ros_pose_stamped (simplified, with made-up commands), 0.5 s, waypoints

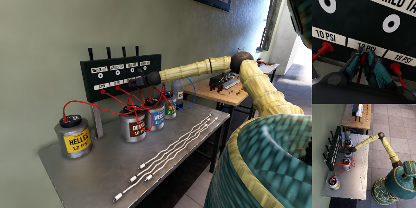R 999 -260 346, 95 13 -29, 13 -99 -1, 14. Base. Camera 81 315 638, 69 -60 -39, -66 -75 0
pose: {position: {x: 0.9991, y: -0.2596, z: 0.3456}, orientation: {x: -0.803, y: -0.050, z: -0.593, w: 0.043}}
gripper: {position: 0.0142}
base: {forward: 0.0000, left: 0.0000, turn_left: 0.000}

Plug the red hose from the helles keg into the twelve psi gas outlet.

pose: {position: {x: 1.0160, y: -0.2585, z: 0.3436}, orientation: {x: -0.783, y: -0.046, z: -0.620, w: 0.040}}
gripper: {position: 0.0008}
base: {forward: 0.0001, left: 0.0000, turn_left: 0.000}
